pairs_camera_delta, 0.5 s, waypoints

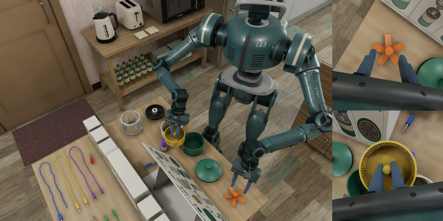R 42 121 1273, -10 91 39, -93 -23 29, 15. L 318 333 1122, -17 87 46, -82 -38 43, 47. Base. Camera 1944, -6 -68 -73

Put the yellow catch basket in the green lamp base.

R: position x=+92 y=+8 z=+18 rotation rx=-0.9 ry=-5.6 rz=-6.0 grip=-1 | L: position x=+0 y=+0 z=+0
